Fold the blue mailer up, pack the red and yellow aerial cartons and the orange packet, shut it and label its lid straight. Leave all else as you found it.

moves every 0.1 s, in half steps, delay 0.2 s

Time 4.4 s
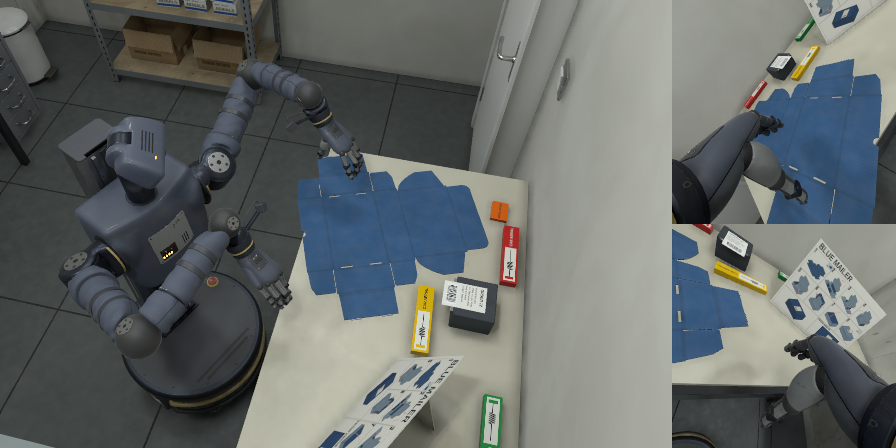C554 R458818437500600500579500439096t515488623i521606624m504606625r487607622l472604602e395780384 L499810531500600500421500561096t515512623i521394624m504394625r487393622l472396602e435790606

hold
R500498500 L500498500
R500492500e500492500 L500492500e500492500
R500482500e500482500 L499484499e500482500
R500474500e500474500 L499474499e500474500
R499468499e500468500 L500468500e500466500
R499460499e500460500 L500460500e500460500
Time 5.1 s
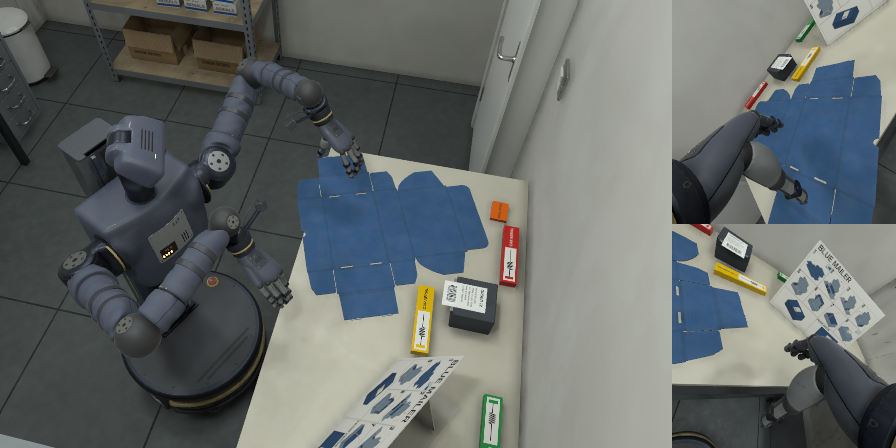C554 R458816437500600500579500439096t515488623i521606624m504606625r487607622l472604602e395778384 L499808531500600500421500561096t515512623i521394624m504394625r487393622l472396602e435788606

R500454500e500456500 L500454500e500458500
R499448501e500454503 L499446501e504458499
R499450501e499454501 L500450500e504458499
R500456500e500458500 L500456500e501458499
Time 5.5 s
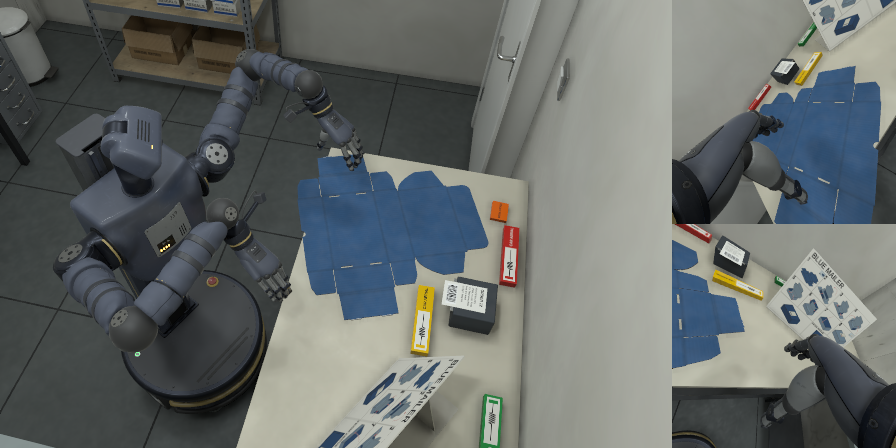C554 R458807437500600500579500439096t515488623i521606624m504606625r487607622l472604602e395770384 L499799531500600500421500561096t515512623i521394624m504394625r487393622l472396602e435780605

R500462500e500460500 L500460500e500458500
R500460500e500460500 L500460500e500458500
R500458500e500458500 L499458499e500458500
R500456500e500458500 L499456499e500458500
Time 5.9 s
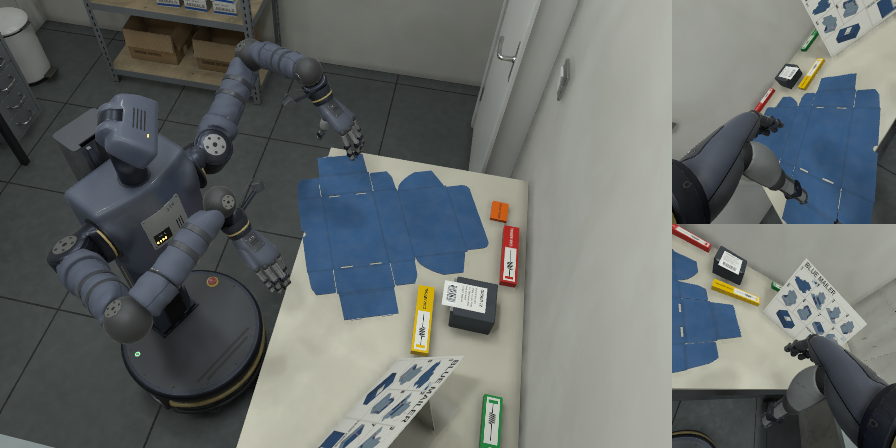C554 R458797437500600500579500439096t515488623i521606624m504606625r487607622l472604602e395760384 L499789531500600500421500561096t515512623i521394624m504394625r487393622l472396602e436771605

R499460499e500460500 L500460500e500460500
R499462499e500460500 L500462500e499460501
R500460500e500458500 L500458500e500458500
R500460500e500458500 L500458500e500458500
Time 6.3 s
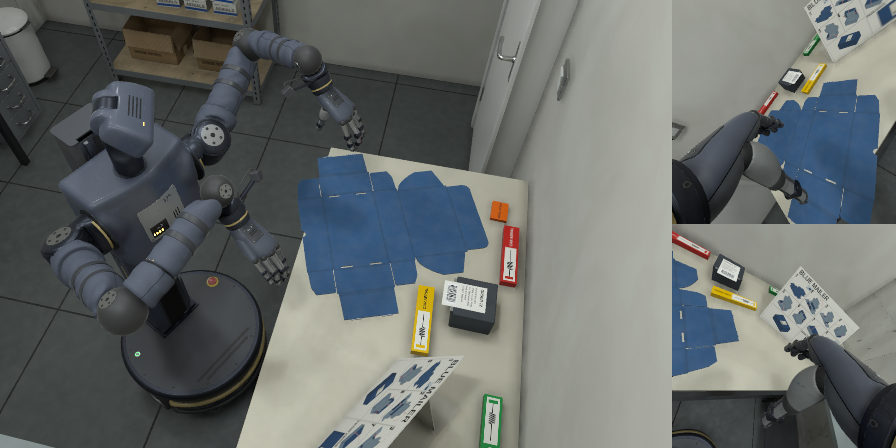C554 R458788437500600500579500439096t515488623i521606624m504606625r487607622l472604602e395751384 L499780531500600500421500561096t515512623i521394624m504394625r487393622l472396602e436762605

R500458500e500458500 L500458500e500458500
R500458500e500458500 L500460500e500458500
R500456500e500458500 L500458500e500458500
R499460501e500460500 L499458499e500458500
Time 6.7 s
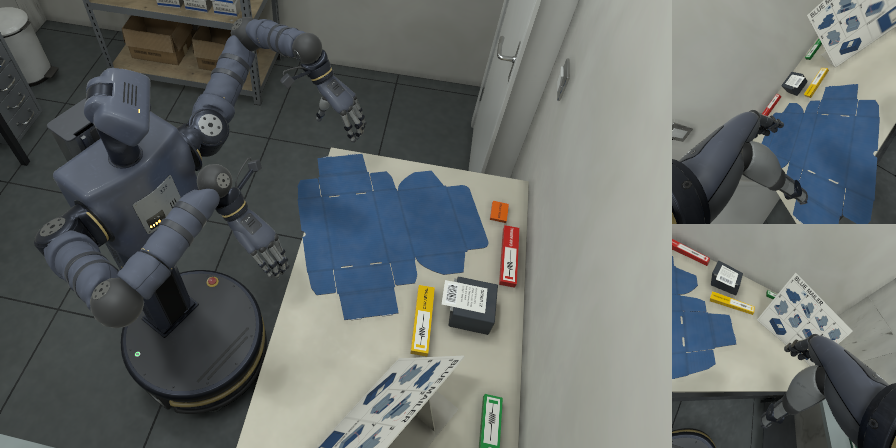C554 R458779437500600500579500439096t515488623i521606624m504606625r487607622l472604602e395742384 L499771531500600500421500561096t515512623i521394624m504394625r487393622l472396602e436753605

R499462501e500460500 L499460499e500460500
R499460499e500460500 L500460500e500460500
R499458499e500460500 L500458500e500460500
R500460500e500460500 L500460500e500460500
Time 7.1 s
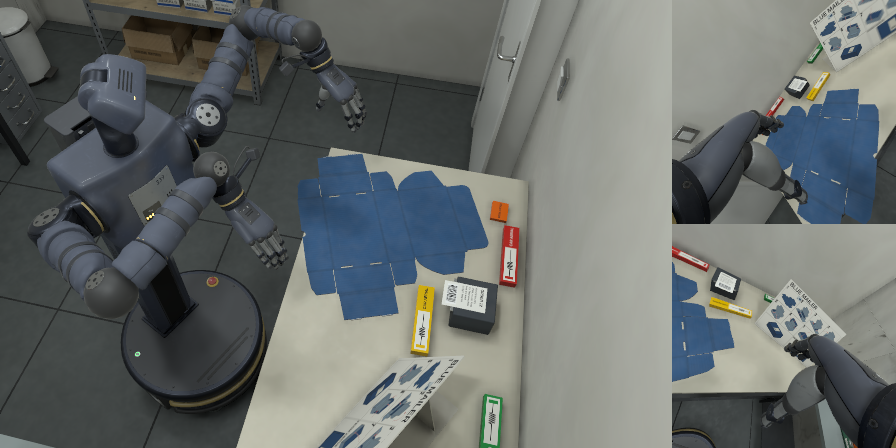C554 R458771437500600500579500439096t515488623i521606624m504606625r487607622l472604602e395733384 L499763531500600500421500561096t515512623i521394624m504394625r487393622l472396602e436744605

R500462500e500460500 L500462500e499460501
R500458500e500458500 L499458501e500460500
R500456500e500458500 L499456501e500458500
R500458500e500458500 L499458499e500458500
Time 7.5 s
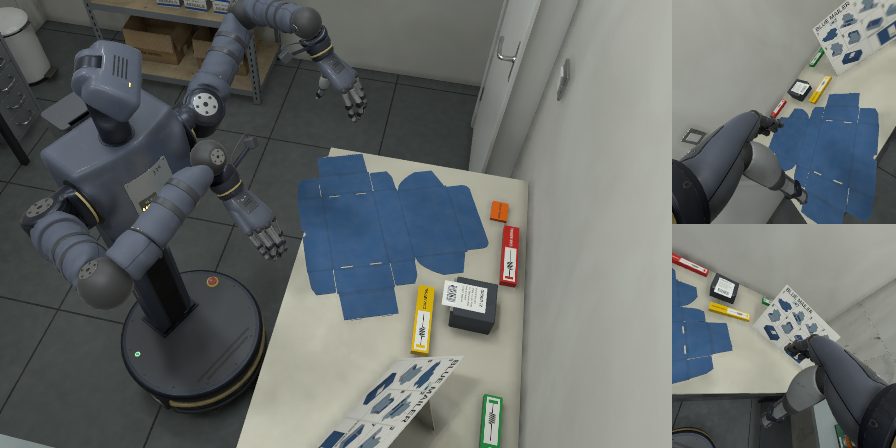C554 R458761437500600500579500439096t515488623i521606624m504606625r487607622l472604602e395724384 L499753531500600500421500561096t515512623i521394624m504394625r487393622l472396602e436735605

R499460499e500460500 L499460499e500458500
R499460499e500460500 L500460500e500458500
R500460500e500460500 L500460500e500458500
R500464500e500462500 L500462500e499460501
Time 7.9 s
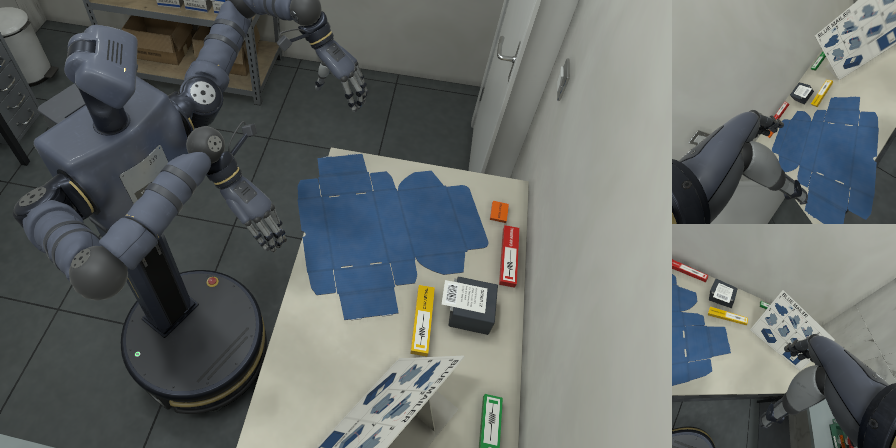C554 R458753437500600500579500439096t515488623i521606624m504606625r487607622l472604602e395715384 L499745531500600500421500561096t515512623i521394624m504394625r487393622l472396602e436726605

R500470500e501464499 L500470500e496462501
R500478500e501472499 L500478500e496468501
R500486500e501484499 L499486499e499482501
L499494499e500494500
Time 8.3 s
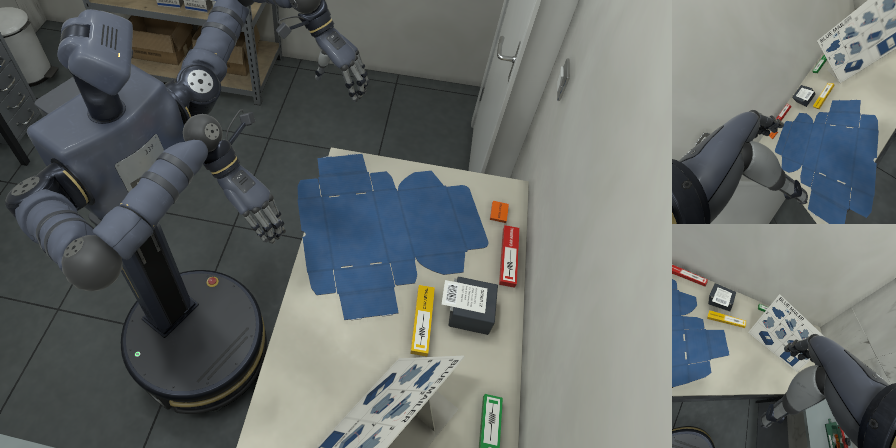C554 R458745437500600500579500439096t515488623i521606624m504606625r487607622l472604602e395706384 L499736531500600500421500561096t515512623i521394624m504394625r487393622l472396602e435717605

R500496500
hold
hold
hold
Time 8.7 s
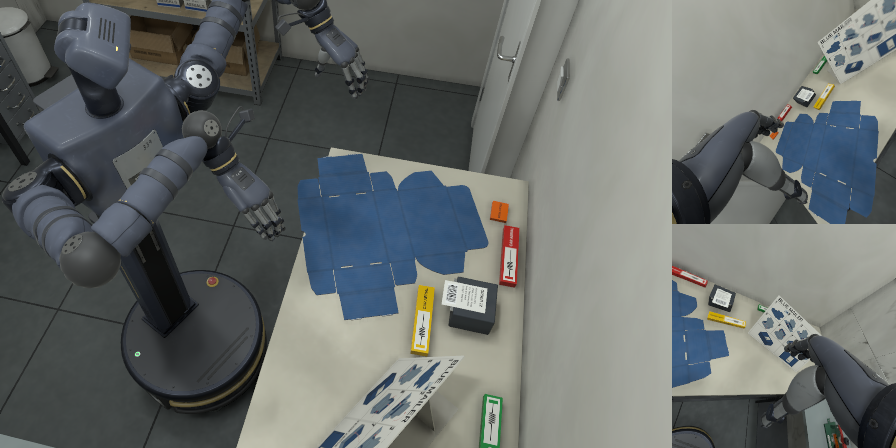C554 R458743437500600500579500439096t515488623i521606624m504606625r487607622l472604602e395705384 L499734531500600500421500561096t515512623i521394624m504394625r487393622l472396602e435715606

B500500503
B502500510
B504500522
L501500501 B507500534
L501500504 B509500544
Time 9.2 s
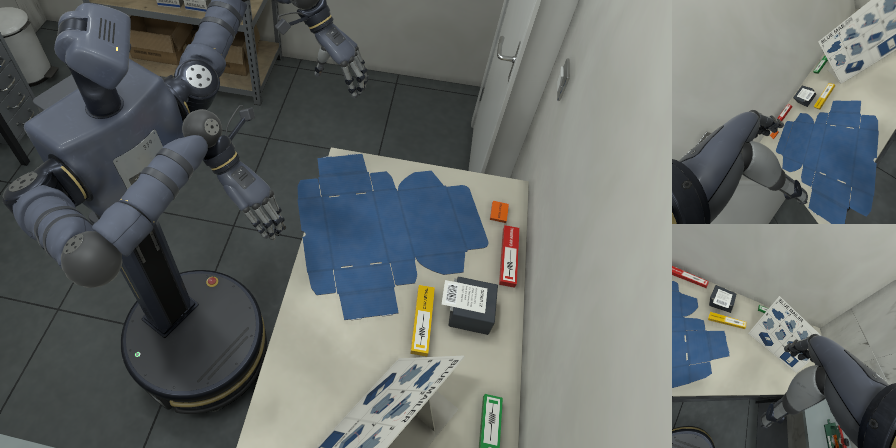C554 R458743438500600500580500440096t515488623i521606624m504606625r487607622l472604602e397704384 L498734532500600500420500560096t515512623i521394624m504394625r487393622l472396602e434715606

R503500503 B510500553
B511501561
B513501568
B514501572
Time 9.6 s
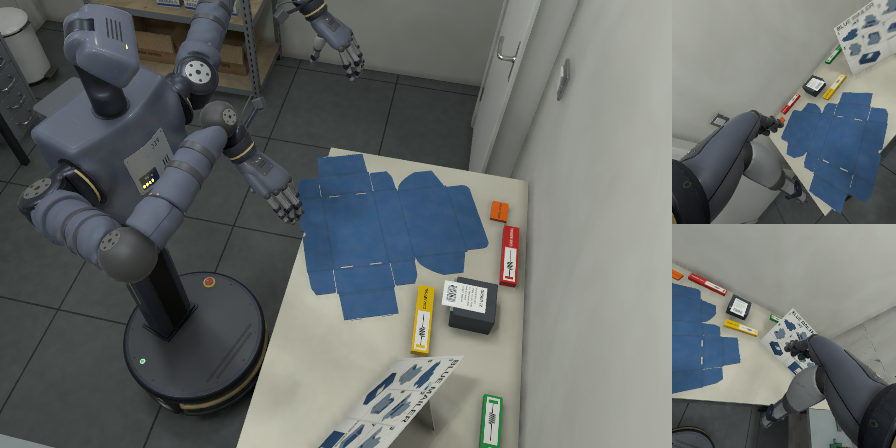C554 R468743448500600500587500450096t515488623i521606624m504606625r487607622l472604602e413704387 L496734547500600500413500550096t515512623i521394624m504394625r487393622l472396602e422715612

L500500503 B515501576
R501500501 B515501578
B515501578
B515501577
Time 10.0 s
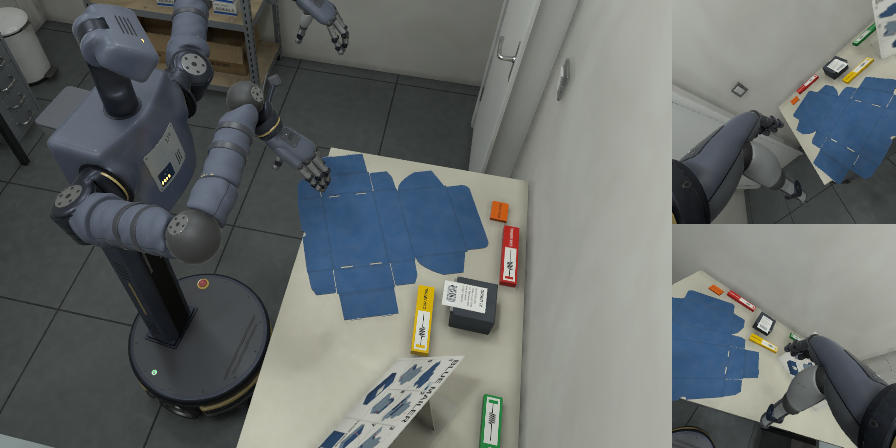C554 R481743469500600500595500470096t515488623i521606624m504606625r487607622l472604602e440704397 L486734571500600500405500530096t515512623i521394624m504394625r487393622l472396602e400715619

B515501574
L499498499 B513501569
B512501561
B510501553
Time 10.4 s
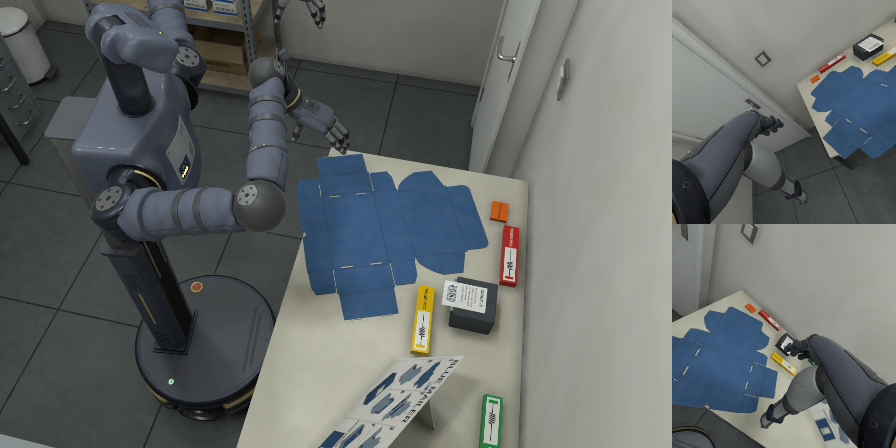C554 R489743494500600500600500493096t515488623i521606624m504606625r487607622l472604602e467704415 L471734595500600500400500507096t515512623i521394624m504394625r487393622l472396602e376715620

R499498496 L500500497 B509501545
B507500535
L500498497 B505500524
R500500497 B502500512
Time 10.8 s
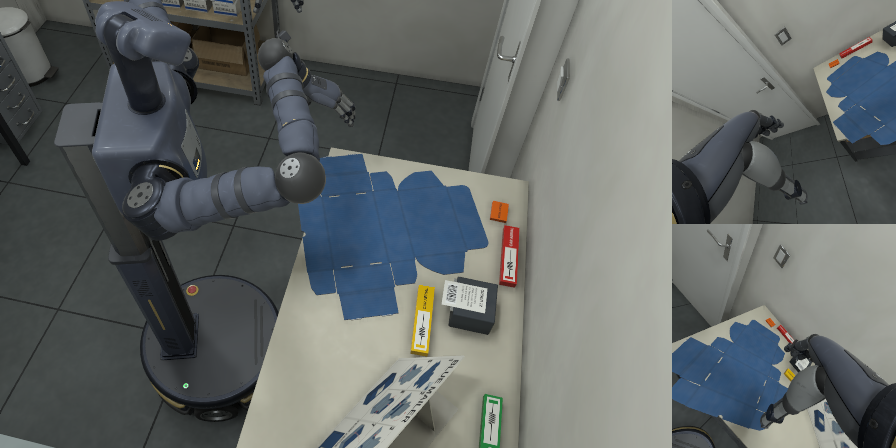C554 R492743512500600500600500510096t515488623i521606624m504606625r487607622l472604602e483704430 L457734609500600500400500490096t515512623i521394624m504394625r487393622l472396602e359715618

L501498496
hold
hold
hold
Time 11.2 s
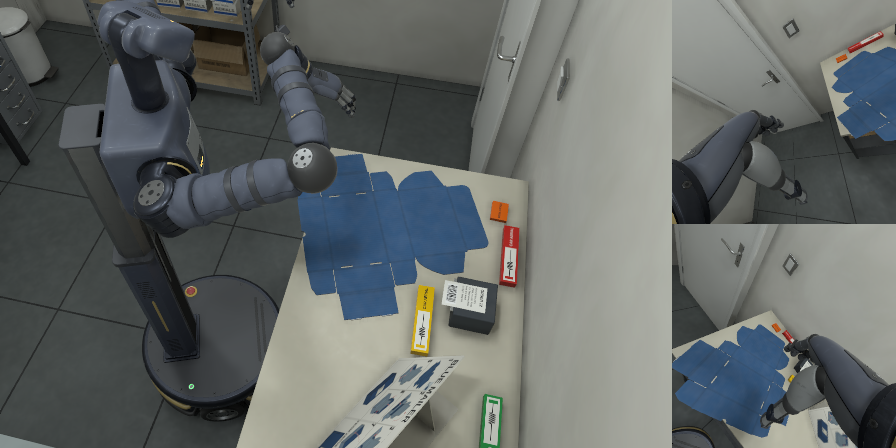C554 R492743517500600500599500515096t515488623i521606624m504606625r487607622l472604602e487704435 L453734612500600500401500485096t515512623i521394624m504394625r487393622l472396602e355715617

hold
hold
R499502501501500501500
R491508506504498507500
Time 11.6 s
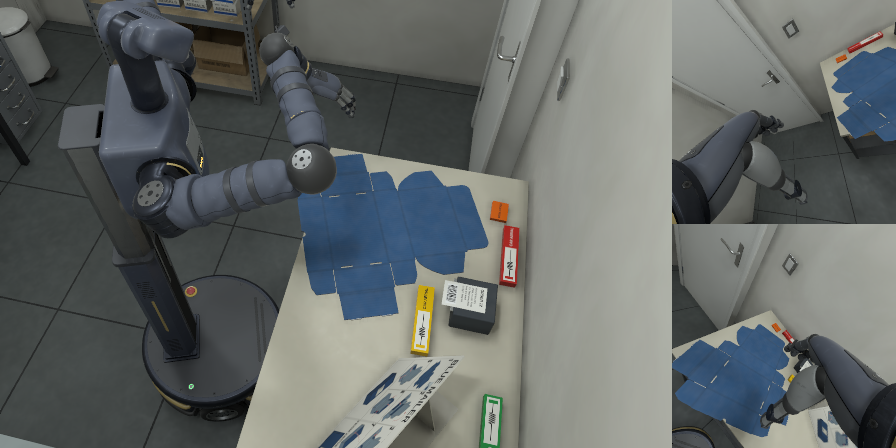C554 R492743517500600500599500514096t515488623i521606624m504606625r487607622l472604602e487704435 L453734612500600500401500486096t515512623i521394624m504394625r487393622l472396602e355715617

R484514513508498514500e504510499
R477520519511498523500e506514497
R470526526515496530500e509522497
R460528533521496538500e511532497
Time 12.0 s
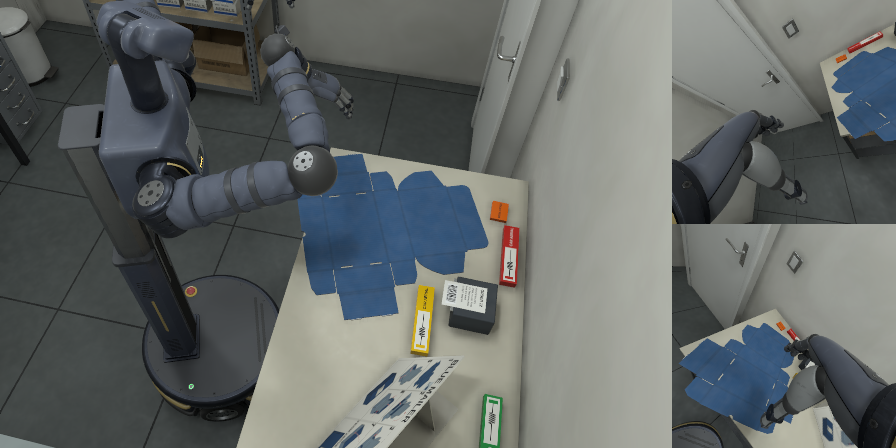C554 R490744518494600503599505515096t515488623i521606624m504606625r487607622l472604602e487706435 L453734612500600500401500486096t515512623i521394624m504394625r487393622l472396602e355715617

R449526539526498547500e511536497
R439520543529500556500e513542496
R434508547533504563500e513548496
R433496551536508571500e511552495
